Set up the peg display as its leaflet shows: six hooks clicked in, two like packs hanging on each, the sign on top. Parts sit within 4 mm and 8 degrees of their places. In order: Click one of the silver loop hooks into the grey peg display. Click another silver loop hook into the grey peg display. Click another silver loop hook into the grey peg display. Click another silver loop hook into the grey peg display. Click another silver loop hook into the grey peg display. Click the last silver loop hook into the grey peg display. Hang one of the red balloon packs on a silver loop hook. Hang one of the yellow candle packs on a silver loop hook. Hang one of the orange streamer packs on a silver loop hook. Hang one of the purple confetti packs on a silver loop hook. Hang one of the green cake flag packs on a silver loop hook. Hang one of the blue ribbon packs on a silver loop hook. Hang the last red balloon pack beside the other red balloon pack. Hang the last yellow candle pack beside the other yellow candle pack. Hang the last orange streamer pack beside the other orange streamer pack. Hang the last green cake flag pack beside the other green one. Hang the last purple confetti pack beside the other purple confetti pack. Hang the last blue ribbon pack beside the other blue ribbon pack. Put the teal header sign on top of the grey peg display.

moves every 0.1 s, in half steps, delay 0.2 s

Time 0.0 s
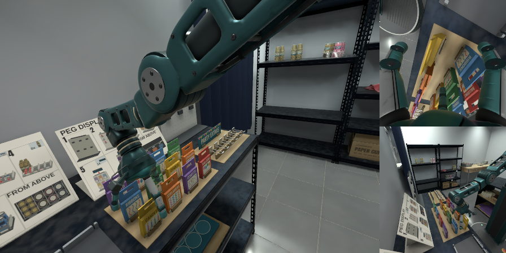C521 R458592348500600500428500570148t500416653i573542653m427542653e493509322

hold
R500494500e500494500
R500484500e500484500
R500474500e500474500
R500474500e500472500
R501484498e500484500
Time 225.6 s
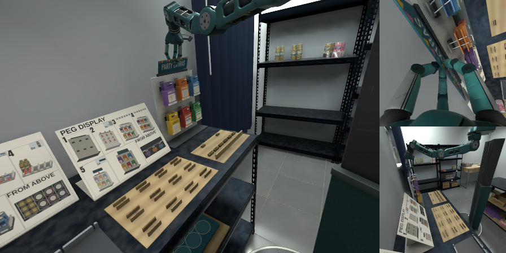C521 R477504509480596519486516402002t500493653i510506653m493504652e525473432

R500504500497500503500
R501506503494500504500
R498506506
R493502508
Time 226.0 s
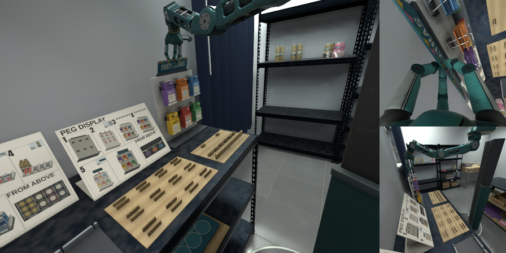C521 R476504508479596518485515402002t500493653i510506653m493504652e525473432

R489504509
R488506511
R489508509
R491506508
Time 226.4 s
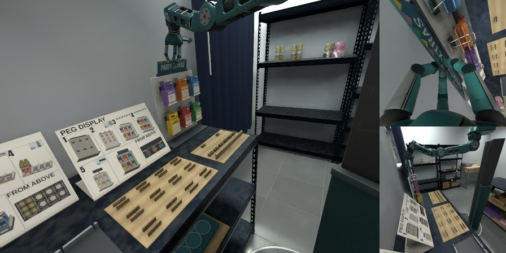C521 R475505509478596516485513402002t500493653i510506653m493504652e525468433

hold
hold
hold
hold
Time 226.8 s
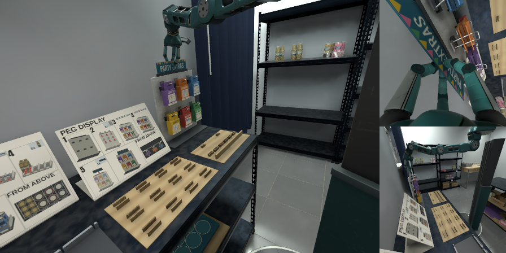C521 R474506511478596516486513402002t500493653i510506653m493504652e525463434

Rt500505497i491495495m506497496
R499502502t500498498i497499497m499500498
Rt500490500i505503499m492505500
Rt500488500i507504499m490506500
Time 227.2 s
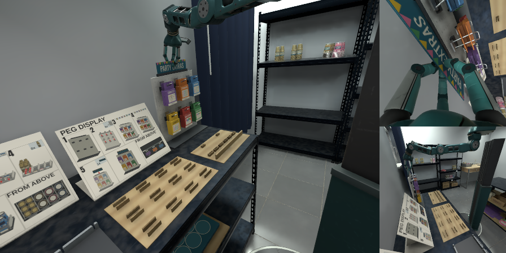C521 R474506511478596516486513402002t500492652i510506653m493504652e525463434

Rt500489501i507504500m490506501
Rt500495500m494503501
Ri502501500
Rm500500501
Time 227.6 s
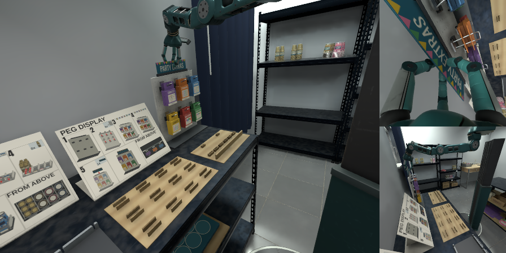C521 R473506511478596516485513402023t500480652i517510652m483510652e525464434

hold
Rm501500500
hold
hold
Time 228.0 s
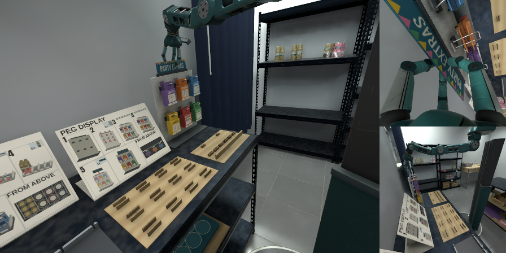C521 R473506511478596516485513402025t500479652i518510652m482510653e525464434

R500484500
R500470500502498501500t500497500i503502500m497502499
R503460497t500491501i508504501m492505500
R511464491t500486500i512507500m488507500
R525470481t500484500i514508500m485509500
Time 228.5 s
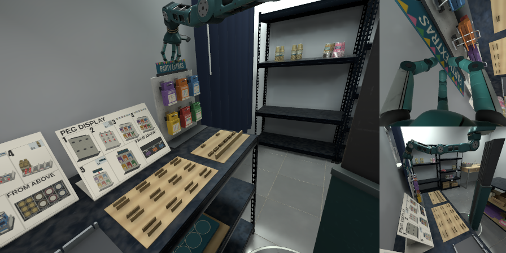C521 R474501511478596517486514402031t500476652i521512652m480512652e525463434

R542480469
R553484461
R567482449
R579486440
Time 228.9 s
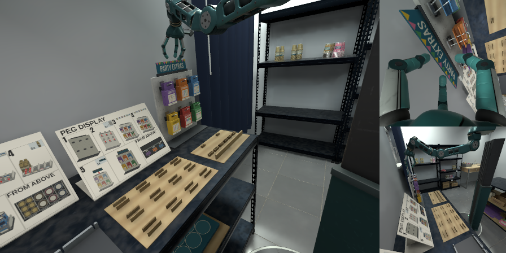C521 R480496506477596517486514402061t500461652i533519652m466519652e526472433

R577492439
R567498449
R550500462
R533502475
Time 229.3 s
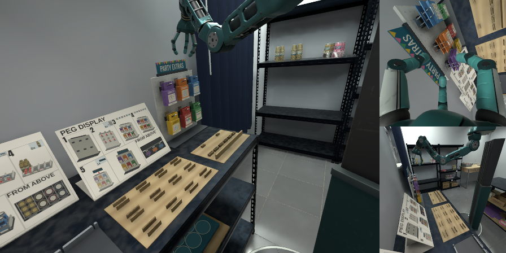C521 R495494494477596518486515402064t500460652i534520652m465520652e531488431

hold
hold
R500500500
hold
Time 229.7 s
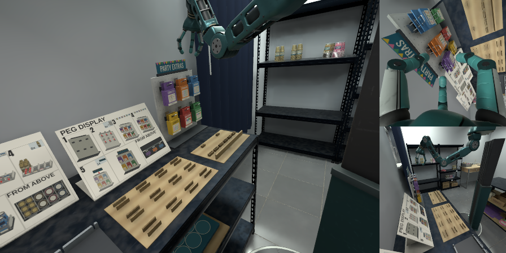C521 R501494490477596517486514402064t500460652i534520652m465520652e534494430

hold
hold
hold
hold
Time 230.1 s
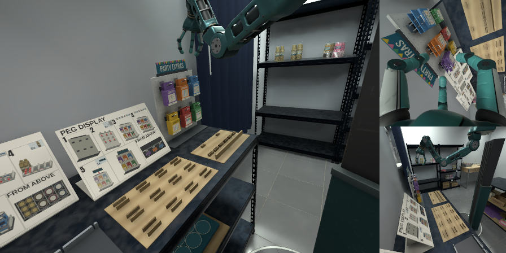C521 R501494490478596517486514402064t500460652i534520652m465520652e534493430

hold
hold
hold
hold
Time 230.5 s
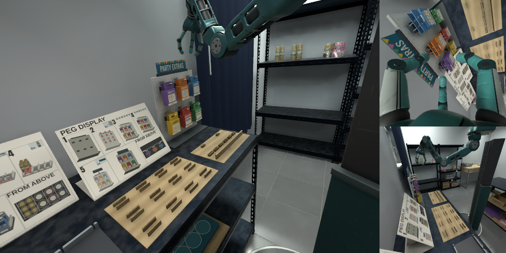C521 R501494490478596517486514402064t500460652i534520652m465520652e534493430

done
